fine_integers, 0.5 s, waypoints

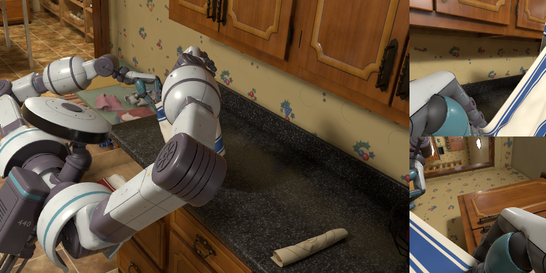R 619 -31 1405, 83 14 -55, 17 86 48, 0, tips 20 49 154, 30 63 155, 6 60 153. L 606 256 1174, 7 -65 -76, -91 27 -31, 0, tips 17 -51 153, 31 -61 154, 5 -62 155. Base. Camera -306 -1171 1957, 55 68 -47, 79 -60 6
61905,-3056,140520,4832,21300,4527,0,1972,4881,15389,2986,6281,15498,589,5985,15349,60646,25552,117399,14793,-22256,8802,0,1741,-5122,15265,3089,-6058,15432,464,-6195,15477,0,0,0

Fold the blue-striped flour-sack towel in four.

61181,-3651,137514,7827,21838,4302,0,2532,8483,13765,2836,3823,14340,673,5110,14889,60301,28148,119118,16099,-23549,8736,0,2582,-8312,13820,2808,-3893,14362,673,-5005,14847,-6,3,-1
